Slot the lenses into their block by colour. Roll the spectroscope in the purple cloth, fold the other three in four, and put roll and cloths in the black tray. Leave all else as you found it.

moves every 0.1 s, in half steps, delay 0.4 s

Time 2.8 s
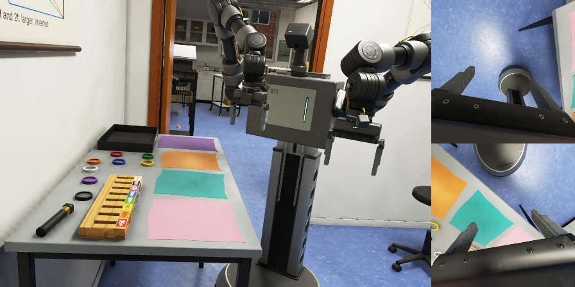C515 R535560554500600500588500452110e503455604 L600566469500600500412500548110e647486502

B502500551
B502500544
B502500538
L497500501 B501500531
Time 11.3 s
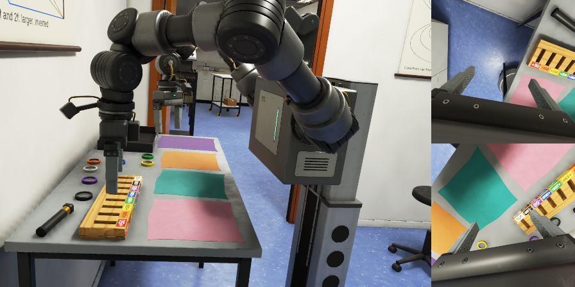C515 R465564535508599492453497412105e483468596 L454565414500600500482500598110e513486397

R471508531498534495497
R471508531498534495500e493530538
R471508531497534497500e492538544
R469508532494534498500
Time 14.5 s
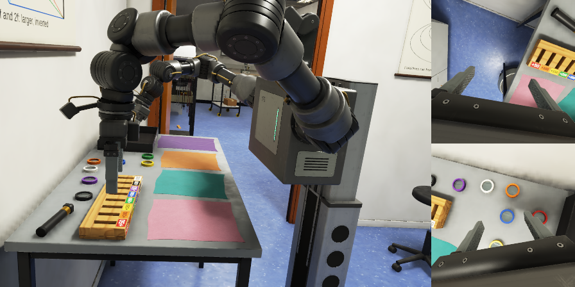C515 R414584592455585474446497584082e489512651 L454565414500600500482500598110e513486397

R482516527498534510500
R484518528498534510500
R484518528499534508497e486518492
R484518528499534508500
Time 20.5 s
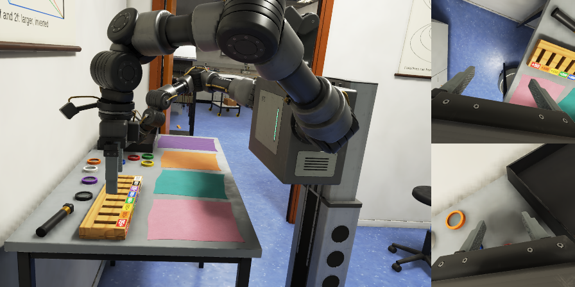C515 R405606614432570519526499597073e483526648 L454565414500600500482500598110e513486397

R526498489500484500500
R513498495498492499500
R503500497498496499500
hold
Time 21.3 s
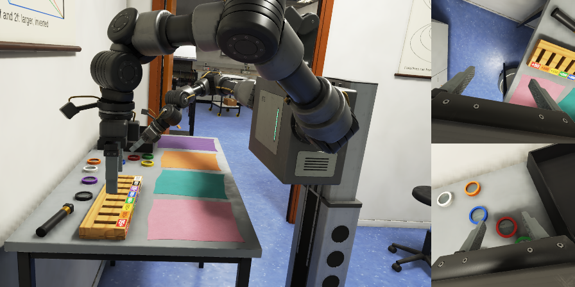C515 R419603608430571497495500600073e499531662 L454565414500600500482500598110e513486397

R500528500
R500530500
R500530500
R500524500501500503500
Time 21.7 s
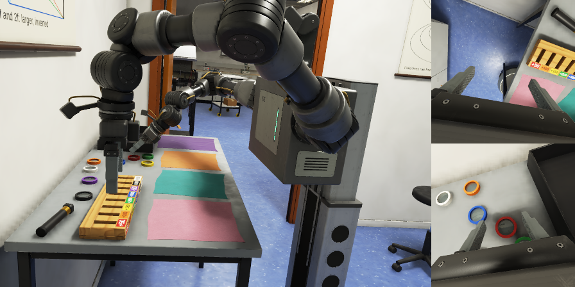C515 R419605608430571497495500600073e499531662 L454565414500600500482500598110e513486397

R500516500
R502510501500500500500
hold
hold
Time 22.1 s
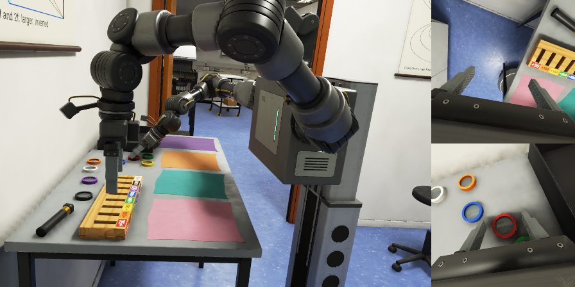C515 R419611609430571497495500600073e498534661 L454565414500600500482500598110e513486397

hold
R500498500500500500495
hold
R500500500500500500495
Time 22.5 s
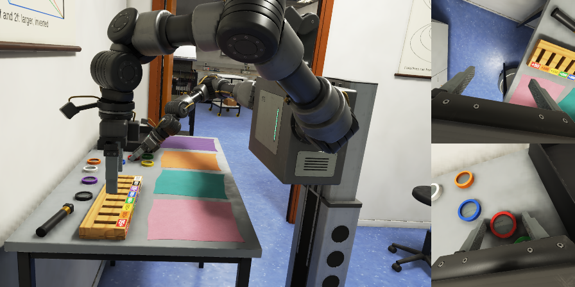C515 R419614609429571497495500600073e498535661 L454565414500600500482500598110e513486397

R500500500500500500495
R500500500500500500495
R500500500500500500495
R500500500500500500495
R500500500500500500495
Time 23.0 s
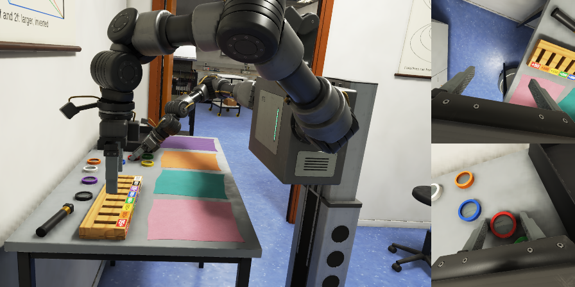C515 R419614609429571497495500600066e498535661 L454565414500600500482500598110e513486397

R500500500500500500495
R502500501500500500495
R502500501500500500495
hold
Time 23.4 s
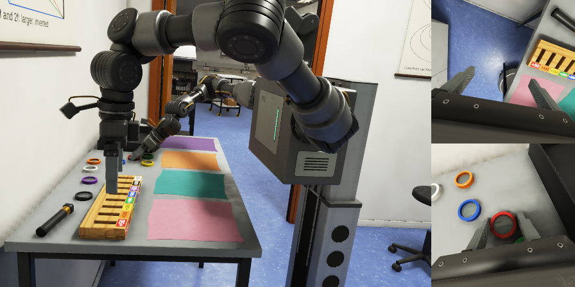C515 R419614609429571497495500600056e498535661 L454565414500600500482500598110e513486397

R500500500500500500495
hold
hold
R501482498
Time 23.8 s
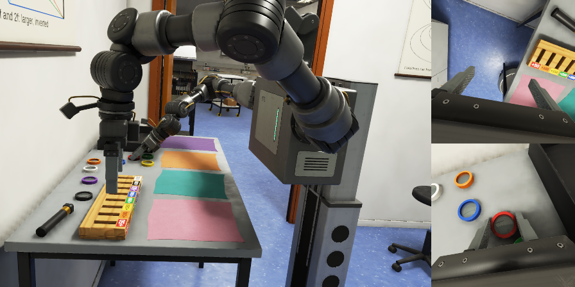C515 R419614609429571497495500600050e498535661 L454565414500600500482500598110e513486397

R502464496
R504446486497504497500e492470494
R506434476494506493500e479458487
R509430463490510487500
R513432449487514484500
R516444437485516483500
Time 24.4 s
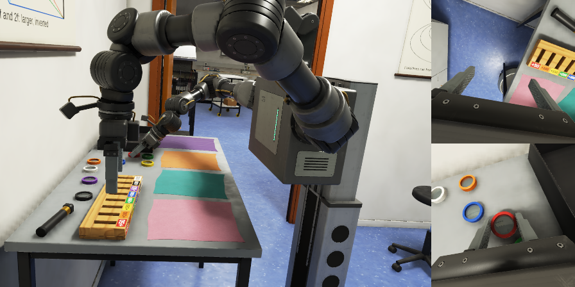C515 R419609608430571497496500600050e499534662 L454565415500600500482500598110e513486397

R515458428484518480500
R514474421483520478500
R514486417483520478500e440452427
R513496414483520480500e446462427
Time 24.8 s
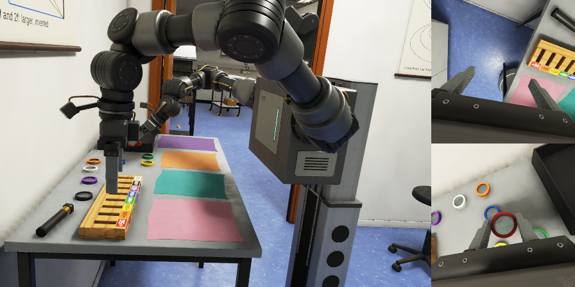C515 R422594599436576496504509600050e493524657 L454565414500600500482500598110e513486397

R512500411481520479500e452474430
R512502411481518479500e456484434
R512500411481518479500e461486433
R513502412481520479500
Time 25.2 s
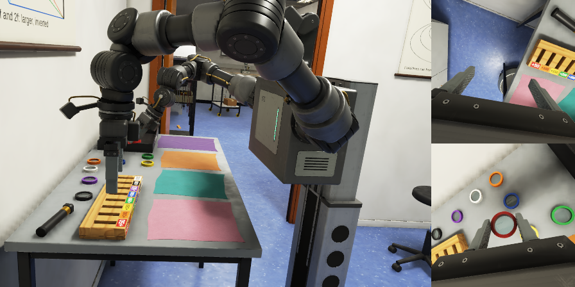C515 R425589582447585494520519596050e480514643 L454565414500600500482500598110e513486397

R514500410481520479500
R512500410481518479500
R510500411481518479500
R510498411481520479500
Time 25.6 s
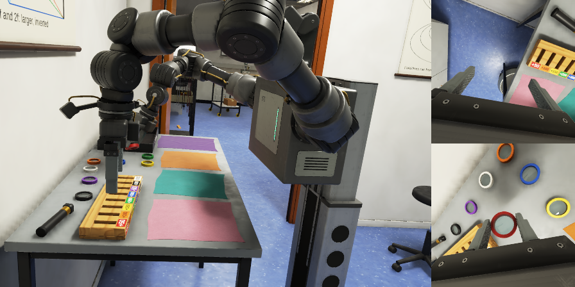C515 R427590563460591489538528588050e471509628 L454565414500600500482500598110e513486397

R512498410481520479500e479504443
R512498410481518479500
R512500410481518479500
R512500411481520479500
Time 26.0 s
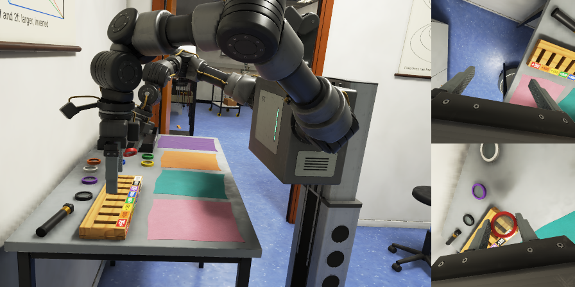C515 R429590543473594480555532577050e464510615 L454565414500600500482500598110e513486397

R512498411481520479500
R510496409481518479500
R510496411481518479500
R510496411481520479500e490524452
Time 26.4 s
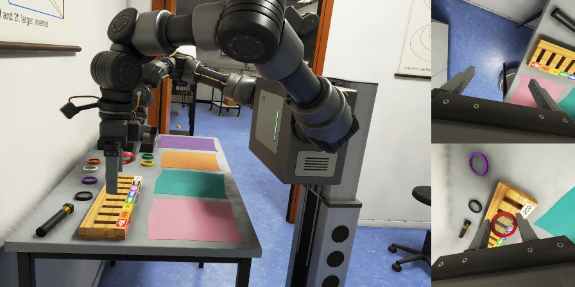C515 R432590524485594470570531564050e459512603 L454565414500600500482500598110e513486397

R510498411481520479500e492524453
R512496411480520481500e493528449
R512496411481520479500e494532452
R510496411481518479500
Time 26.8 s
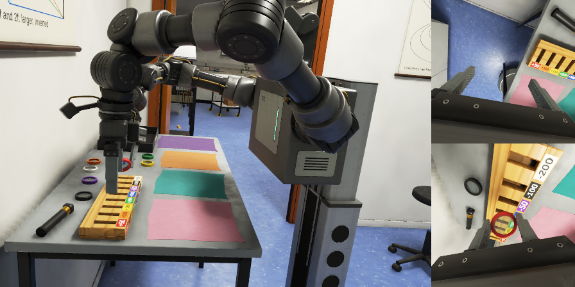C515 R434589504495591459584527548050e456517592 L454565414500600500482500598110e513486397

R509496408481520479500
R509500408482520481500
R508504410484518482500
R509512413485516485500
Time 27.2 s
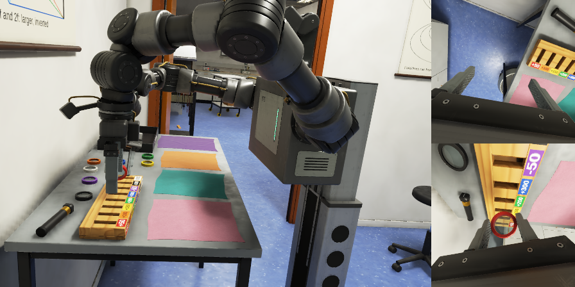C515 R436589485502585447593518532050e454523582 L454565414500600500482500598110e513486397

R507520416487514486500
R505532426489510489500
R503538442492506492500
R502538464494504498500
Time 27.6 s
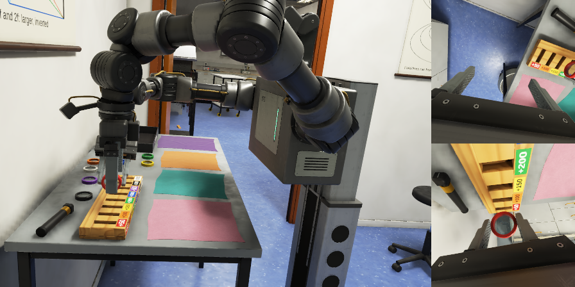C515 R437589465506577436598507517050e454531569 L454565414500600500482500598110e513486397

R501530483496504498500
R501516494e503506497
R501506498500500500500
hold
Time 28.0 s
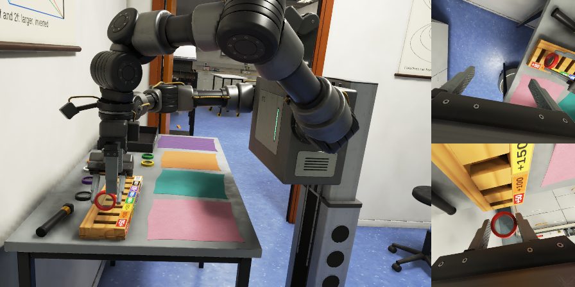C515 R438596450507572430599500510050e457540557 L454565414500600500482500598110e513486397

hold
hold
R501504503
R501508503
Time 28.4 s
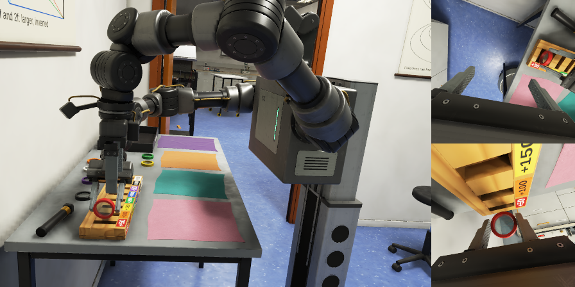C515 R439600449506571430600500509050e457543555 L454565414500600500482500598110e513485396

R502510501
R500508500
R500508500
R500506500
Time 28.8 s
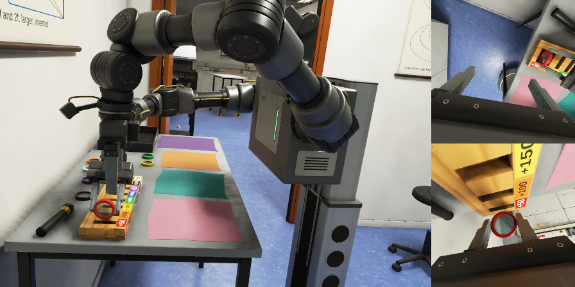C515 R439600449506571430600500509050e457543555 L454565414500600500482500598110e513485396

R500506500
R499506502
R500506500
R500506500
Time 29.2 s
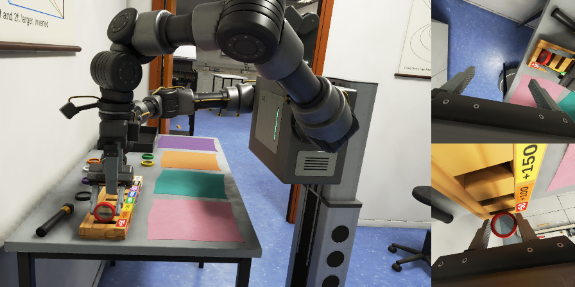C515 R439602449506571430600500509050e457544555 L454565414500600500482500598110e513485396

R502506501
R502506501
R500506500
R500504500
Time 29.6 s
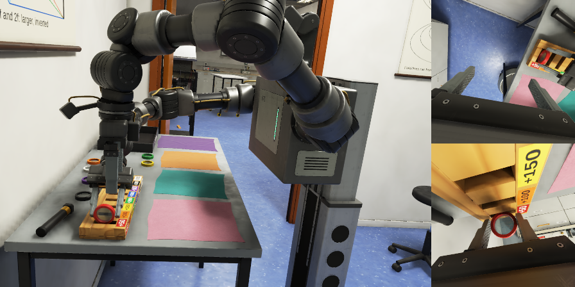C515 R439604449506571430600500509050e458545555 L454565414500600500482500598110e513485396

hold
hold
R499500502500500500522
hold
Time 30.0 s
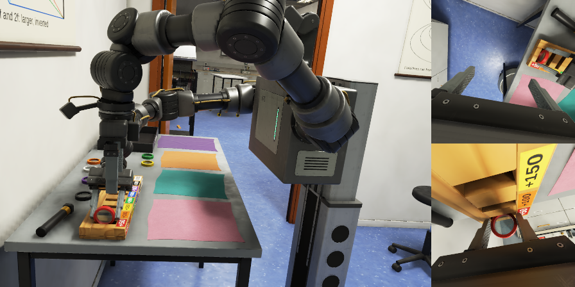C515 R439605449506571430600500509050e458546555 L454565414500600500482500598110e513485396

hold
R502500501
hold
hold
R500500500
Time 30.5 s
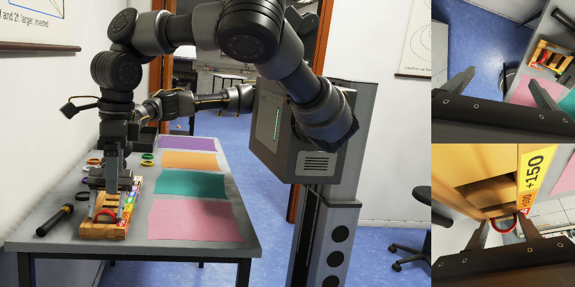C515 R438605449506571430600500509067e458546555 L454565414500600500482500598110e513485396

hold
hold
R499484506
R500468515
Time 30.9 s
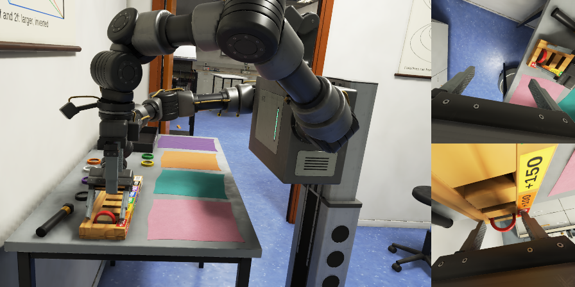C515 R439605449506571430600500509072e458546555 L454565414500600500482500598110e513485396

R496452531503496503500
R492446544506494507500
R487448562509490510500
R484456574513486514500
R479470580516484518500
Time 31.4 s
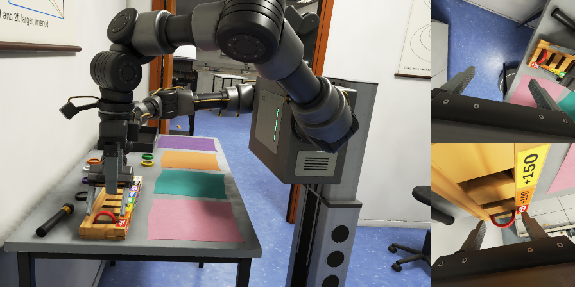C515 R438602450506571430600500509072e457545557 L454565414500600500482500598110e513485396

R476484583517482520500e496446544
R471496583517480520500
R469502583519480521500
R469506583519480521500
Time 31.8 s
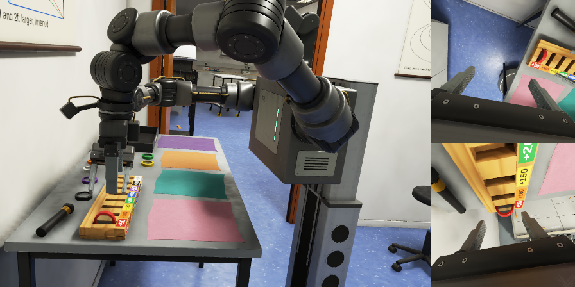C515 R436591463505576435598507516072e455534566 L454565414500600500482500598110e513485396

R471508583519480521500
R472510582519480521500
R469508583519480521500
R467506582519480521500e506466531
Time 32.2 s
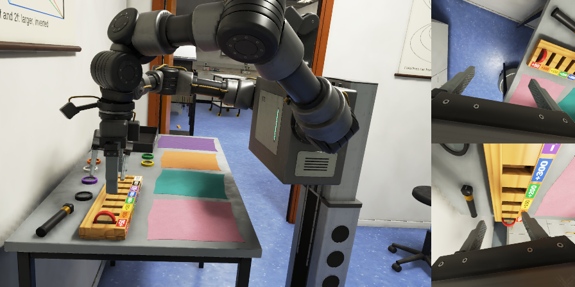C515 R430590481501584446593519531072e454524575 L454565414500600500482500598110e513486397

R467506582519480521500
R469506583521480522500
R470508581519480521500
R467506582518480523500
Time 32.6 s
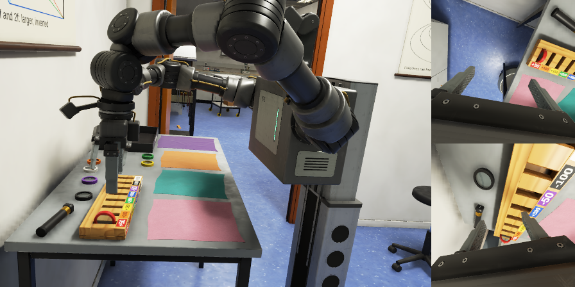C515 R424591499494591458583528548072e455519583 L454565414500600500482500598110e513486397

R467506582518480523500
R467504582519480521500
R467504582519480521500e511482535
R468504580519482521500
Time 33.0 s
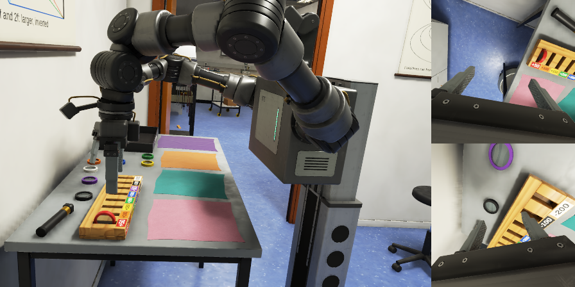C515 R417593517485594470570532564072e456513590 L454565414500600500482500598110e513486396

R468504580518482523500
R468504580518480523500
R468504580519480521500
R467504582519480521500
